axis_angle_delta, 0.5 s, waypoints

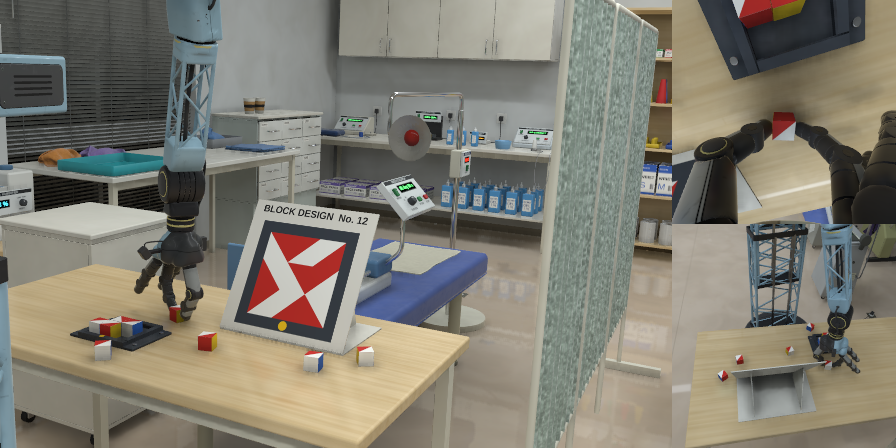R 666 -58 34, 3 4 -100, 54 84 5, 27, tips 0 -27 176, 30 123 158, 0 23 178, -30 121 160. Camera -815 -766 559, 95 23 -20, 24 -97 3

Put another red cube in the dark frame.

position: -2.4 0.8 4.9; rotation: 0.03 0.03 1.00 4.7; gripper: 1.1; thumb: 0.0 0.4 -0.1; index: 0.0 -1.3 1.1; middle: 0.0 -0.6 -0.2; ring: 0.0 -0.6 0.4
